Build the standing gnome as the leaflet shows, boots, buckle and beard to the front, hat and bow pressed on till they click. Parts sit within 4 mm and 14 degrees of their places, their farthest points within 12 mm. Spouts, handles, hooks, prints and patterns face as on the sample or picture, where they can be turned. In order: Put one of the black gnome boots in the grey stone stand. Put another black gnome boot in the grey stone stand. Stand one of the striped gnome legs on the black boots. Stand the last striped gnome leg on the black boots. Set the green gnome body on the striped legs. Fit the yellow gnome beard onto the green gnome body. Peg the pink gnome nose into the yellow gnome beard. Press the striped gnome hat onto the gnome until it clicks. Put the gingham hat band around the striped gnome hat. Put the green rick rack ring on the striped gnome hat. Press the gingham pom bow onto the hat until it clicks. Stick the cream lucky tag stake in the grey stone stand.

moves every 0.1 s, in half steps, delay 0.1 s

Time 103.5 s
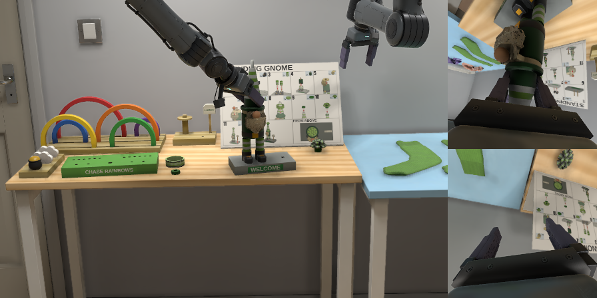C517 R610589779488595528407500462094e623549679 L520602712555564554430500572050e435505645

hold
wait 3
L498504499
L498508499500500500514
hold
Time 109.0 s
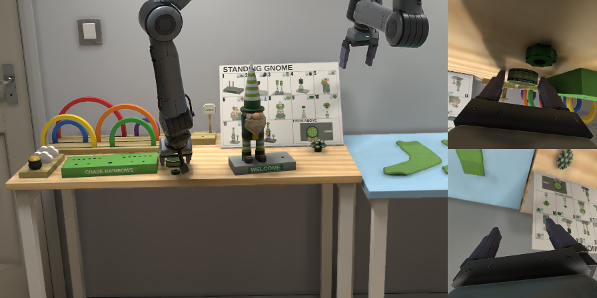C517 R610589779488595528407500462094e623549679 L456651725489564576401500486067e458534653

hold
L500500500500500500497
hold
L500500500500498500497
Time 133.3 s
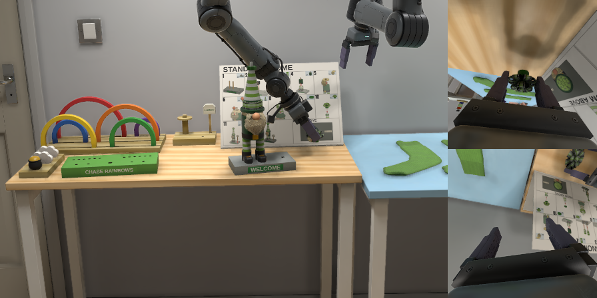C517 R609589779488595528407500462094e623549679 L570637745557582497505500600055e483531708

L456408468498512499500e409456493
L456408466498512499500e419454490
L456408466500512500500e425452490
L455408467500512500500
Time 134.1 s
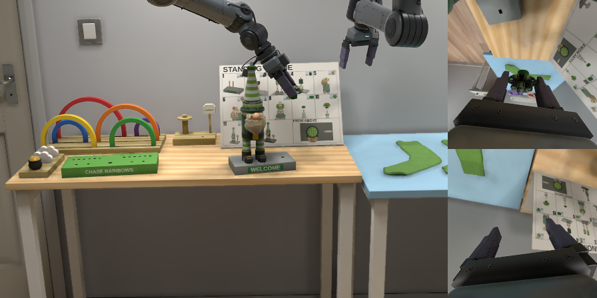C517 R610589779488595528407500462094e622548679 L550597731556582488523499597055e451510702

L455410467497512500500e452442483
L453412466499512502500e453440479
L447416461500514500500e453440469
L442422457498514499500
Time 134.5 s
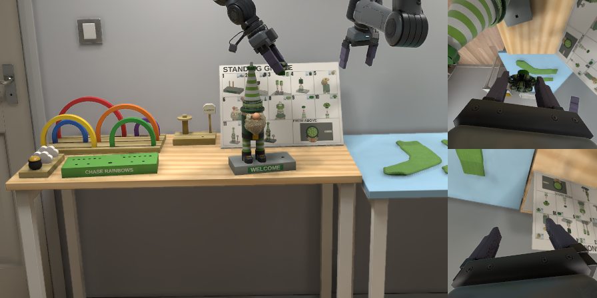C517 R610589779488595528407500462094e622548679 L539577723554582483532499595055e440497696

L434432454498514499500
L430446450497512500500
L436468453497510500500
L447490461500510500500
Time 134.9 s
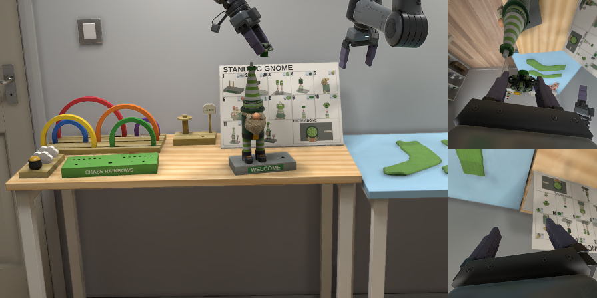C517 R609589779488595528407500462094e622548679 L523563712552582477541500591055e431487683

L469508478
L488516493
L500514500
L500508500
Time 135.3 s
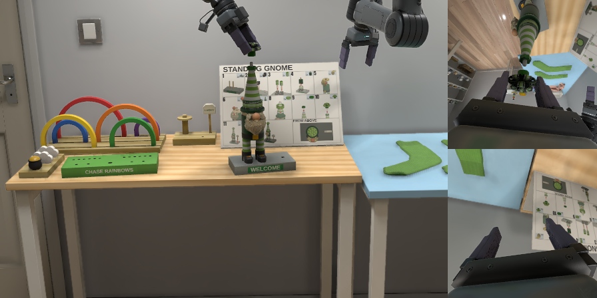C517 R610589779488595528407500462094e622548679 L519565709552582476543499590055e430487679

hold
hold
hold
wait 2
L499508502
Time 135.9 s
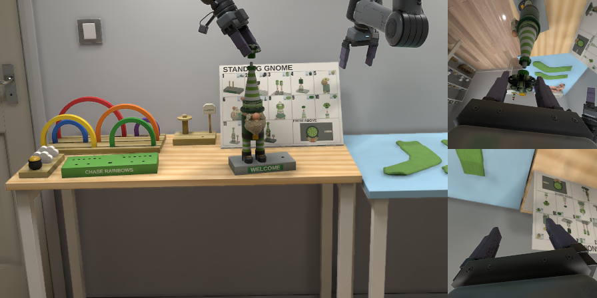C517 R610589779488595528407500462094e623548679 L519565709551582476543499590055e430487679

L499516502499500502500
L500518500
L500518500
L499518502
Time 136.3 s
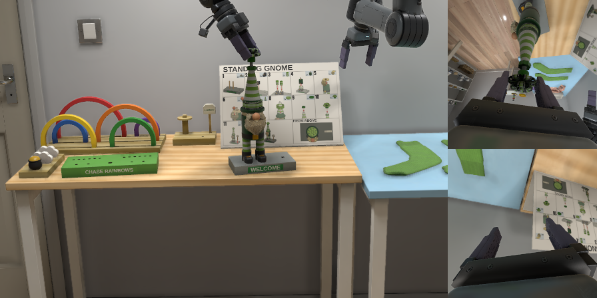C517 R610589779488595528407500462094e623548679 L519570709551582475543500590055e431489680

L500516500
L500510500
hold
hold
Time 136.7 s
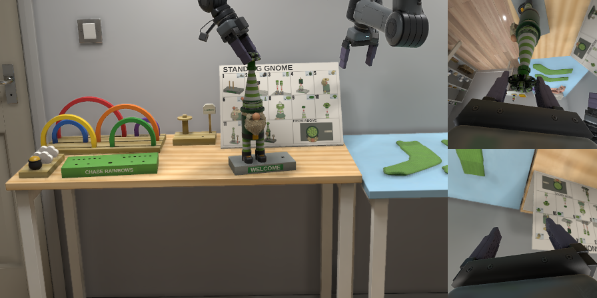C517 R610589779488595528407500462094e622548679 L519571709551582475543500590055e431490680

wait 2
L500508500
L500516500
L500520500
L501526498
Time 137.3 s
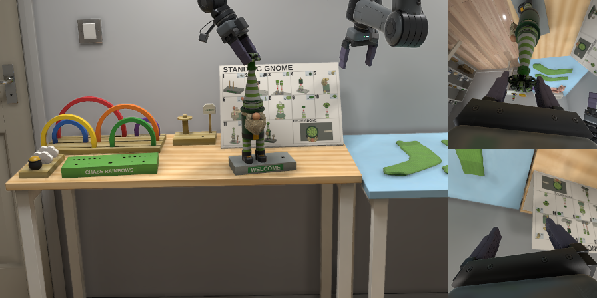C517 R609589779488595528407500462094e622548679 L519572710552582475543500590055e431490680

hold
L499520494
L499510494
L501500496e498492503
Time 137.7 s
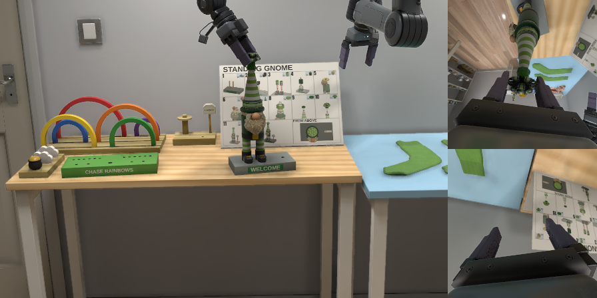C517 R609589779488595528407500462094e622548679 L519572710552582475543499590055e431491680

L500490497
L498484499
L500488500
L500494500
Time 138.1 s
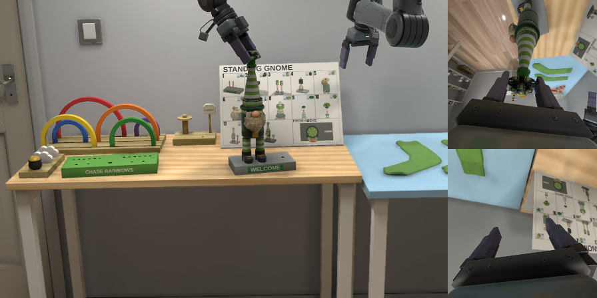C517 R610589779488595528407500462094e623549679 L519570709551582476543500590055e431489680

hold
hold
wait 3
L498504499
L498510499499500502515
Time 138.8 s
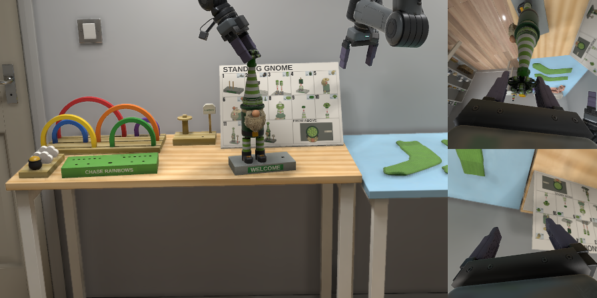C517 R610589779488595528407500462094e623548679 L519570709551582476543500590055e431489680

hold
hold
hold
hold
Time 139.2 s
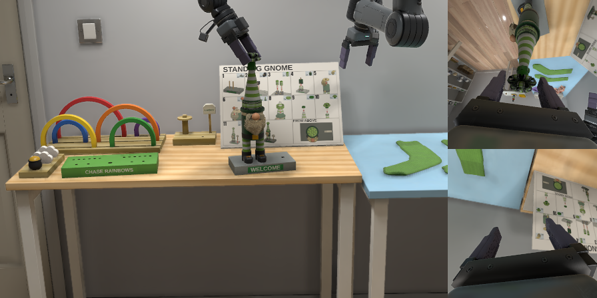C517 R609589779488595528407500462094e623548679 L519571709551583475543500590070e431489680

hold
L495482504
L487462507500498500460
L469456514501494498460
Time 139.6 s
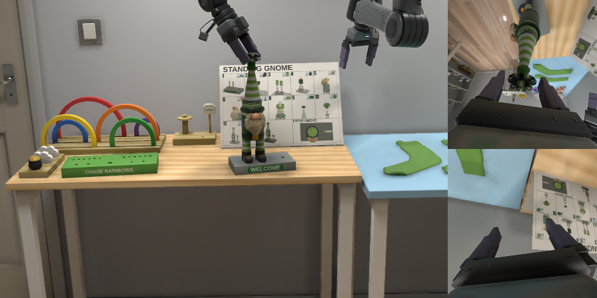C517 R610589779488595528407500462094e622548679 L518569710551583475543500590070e430487679

L455462518502486494460
L438476528503476492500
L425492535505468494500
L419498539506464492460
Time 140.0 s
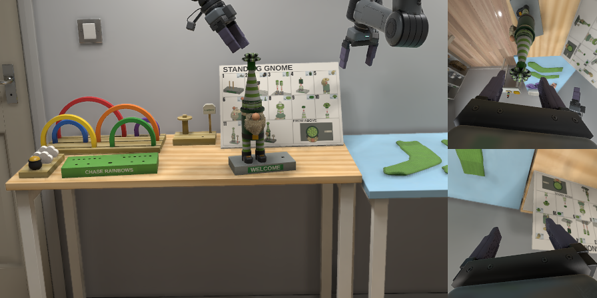C517 R610589779488595528407500462094e622548679 L507562715557581485530497595056e427481666

L419500536505464491471
L422504538505464491500
L428508540506462492500
L435514541506462492500
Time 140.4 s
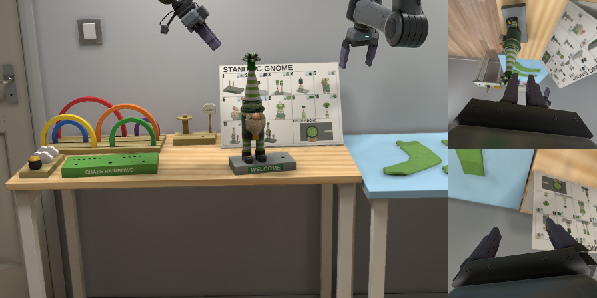C517 R610589779488595528407500462094e622548679 L489562724563577504503492600020e426478653

L444518543506464492500
L453524544507464491500
L460530548506464492500
L468536548506464492500
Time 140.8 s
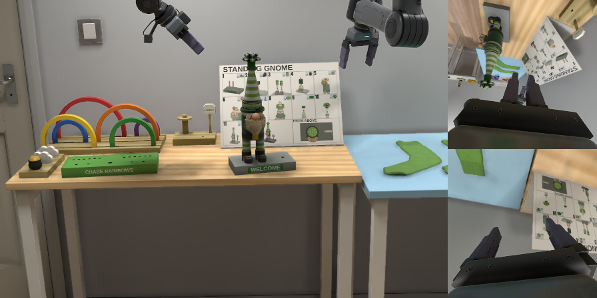C517 R610589779488595528407500462094e622548679 L477568734564572528471488595020e427479649

L476542550506462492500
L486550550505462491500
L495554552506464492500e503528522
L503560555506464492500
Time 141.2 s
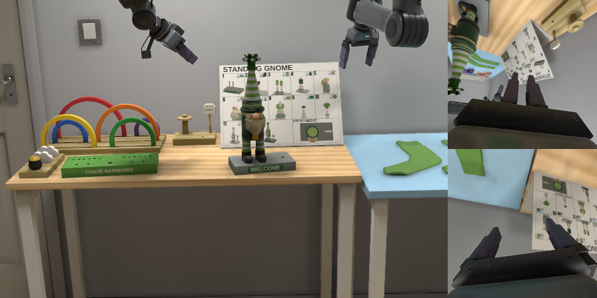C517 R610589779488595528407500462094e623548679 L473578746558566548446488583020e428485652

L510566556506462492500
L517572553506462492500
L517572553506462492500
L517572556506462492500
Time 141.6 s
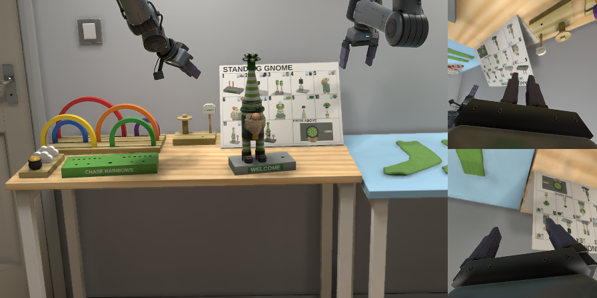C517 R610589779488595528407500462094e623548679 L475591756548561563427488567020e431498659

L517572556506462492500
L518572555505464491500
L518572555505464491500
L518572555506462492500
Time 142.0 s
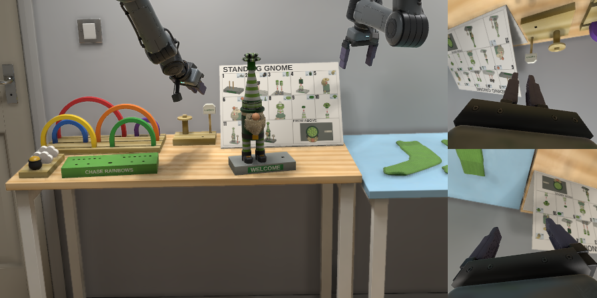C517 R609589779488595528407500462094e623548679 L478609770531555578409492541020e440515667

L517572553506462492500e571582540
L517572553506462492500e581578543
L515568552506464492500
L516560545503470492500
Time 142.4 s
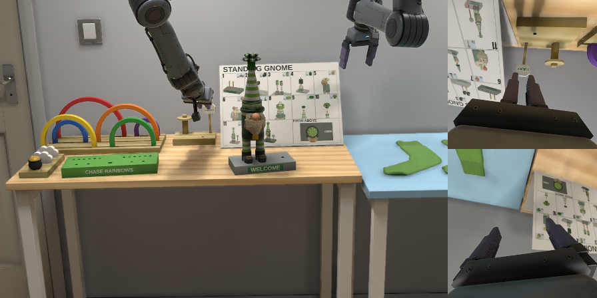C517 R609589779488595528407500462094e623548679 L481622780513550586402497517020e458532675

L512548540502476494500
L505530532501486498500
L507518521500494500500
L501508511
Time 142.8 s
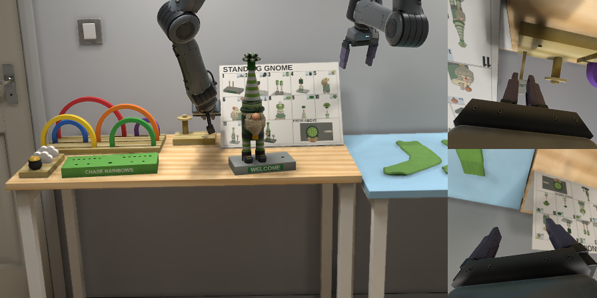C517 R610589779488595528407500462094e622548679 L483631788503548588400500503020e470539681

L501504506
hold
hold
hold
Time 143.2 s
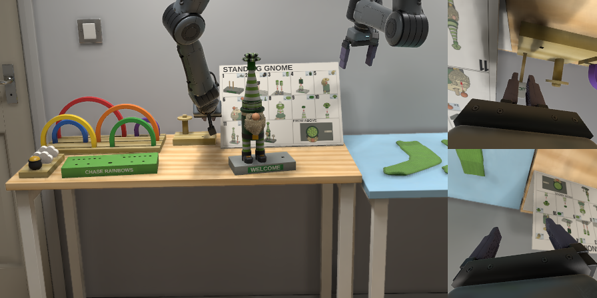C517 R610589779488595528407500462094e622548679 L483632789502548587400500502020e471539682

L500508513
L502514524
L505514532
L501514528
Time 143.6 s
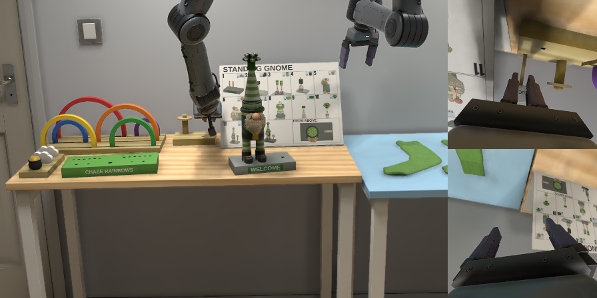C517 R610589779488595528407500462094e622548679 L483635794502548588400500503020e477540687

L499512524
L501510516
L501506508
hold
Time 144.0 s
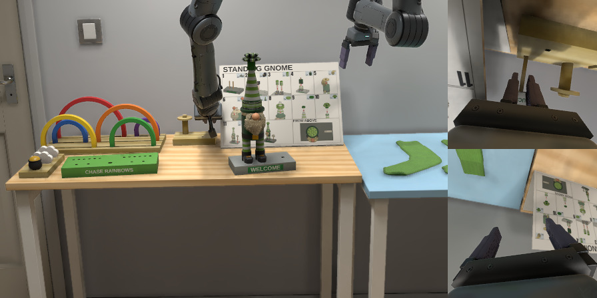C517 R610589779488595528407500462094e622548679 L483636797502548587400500503020e483541692

hold
L500500500500502500480
hold
L500500500500500500500
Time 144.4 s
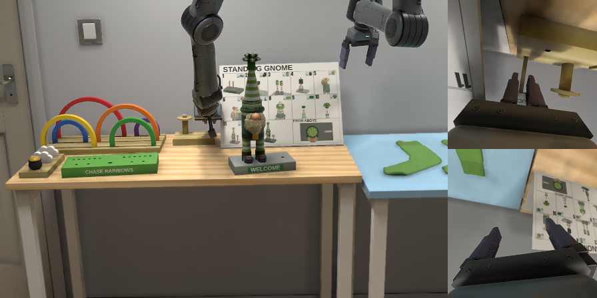C517 R610589779488595528407500462094e622548679 L483636797503548587400500503014e483541692

hold
hold
hold
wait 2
L500484500
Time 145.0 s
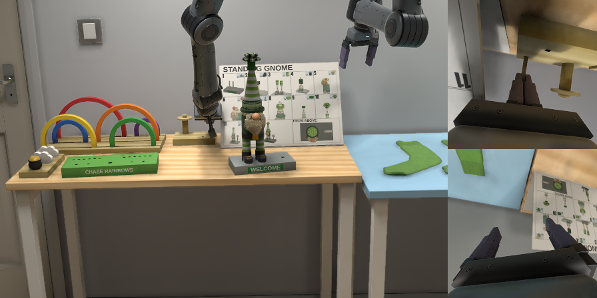C517 R610589779488595528407500462094e622548679 L483636797502548587400500503007e483541692

L500466500
L498454499
L499454494e440478476
L500462474
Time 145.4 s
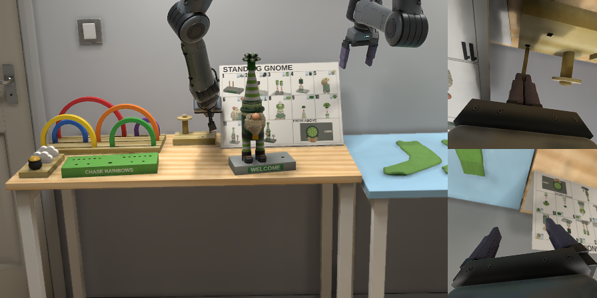C517 R610589779488595528407500462094e622548679 L483628797502549587400500503007e471537687

L498474448498500499500
L498484418
L499484403498500499500
L500484396498500499500
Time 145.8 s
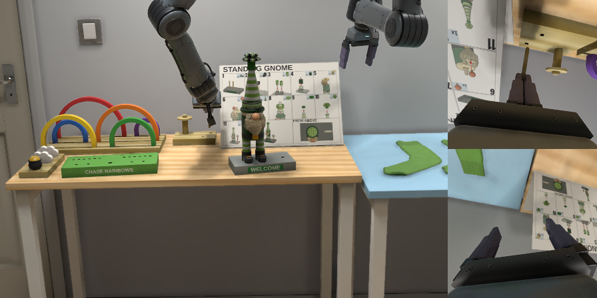C517 R610589779488595528407500462094e622548679 L483622777502550586400500503007e459534673

L500484396498500499500e456474430
L501486394498500499500e461470437
L502486393498500499500
L505488392497500498500
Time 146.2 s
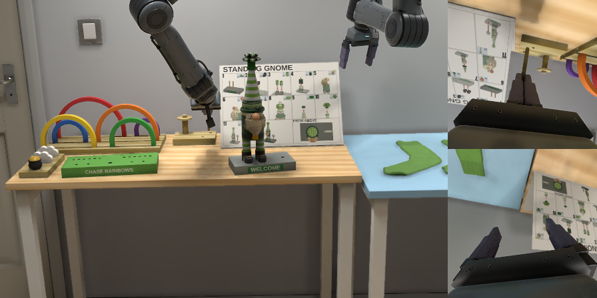C517 R610589779488595528407500462094e622548679 L483619754503552585400501502007e450527658

L508488395496500499500
L513486396497500500500
L515486395498498499500e485474451
L520486396497498498500
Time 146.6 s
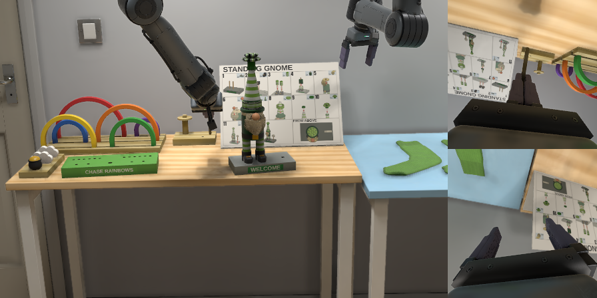C517 R610589779488595528407500462094e623549679 L485617733503554584400502502007e446521645

L527484400496498499500
L537484400496498499500
L544484405
L552482411498496499500
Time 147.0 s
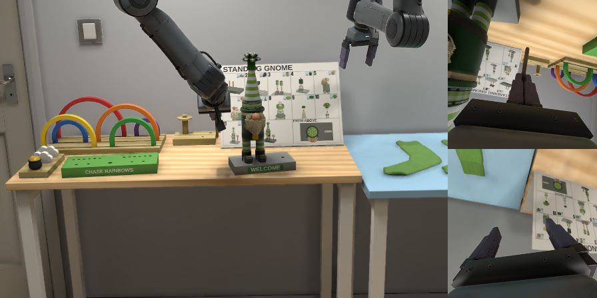C517 R610589779488595528407500462094e623549679 L494612709502557582400503500007e446518635

L562482417497494500500e523512470
L572482424499494502500
L577482430500494500500
L585486442500494500500
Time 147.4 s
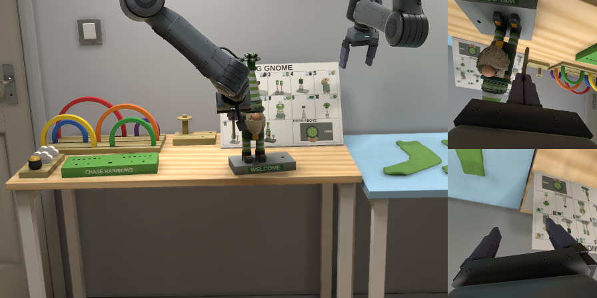C517 R609589779488595528407500462094e623549679 L510608692498558581400503496007e453522628

L592492457502492501500
L597506486503490502500e596552458
L595520515505490504500e614550454
L578534543503492502500e608548478
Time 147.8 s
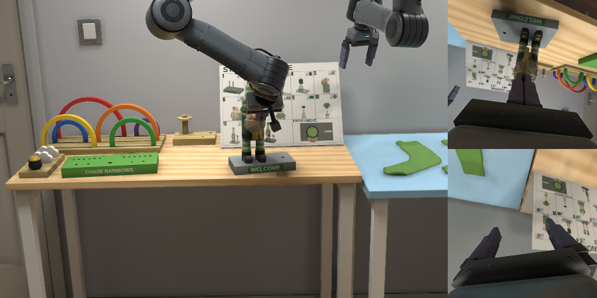C517 R610589779488595528407500462094e623548679 L528610690492556582401501489007e473532619

L560544567504492501500
L540548582504494501500
L533550584502496501500
L523544571502498501500
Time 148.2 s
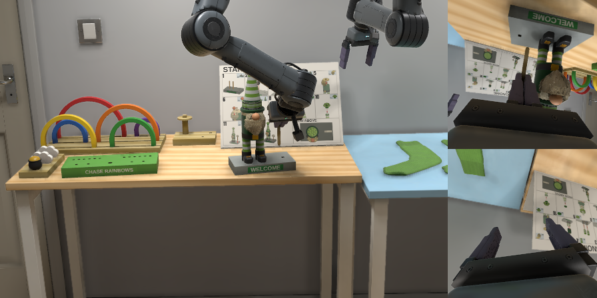C517 R610589779488595528407500462094e622548679 L539621709487553584401500484007e491543625

L515538552502498501500
L506532528
L501522511
L500514500
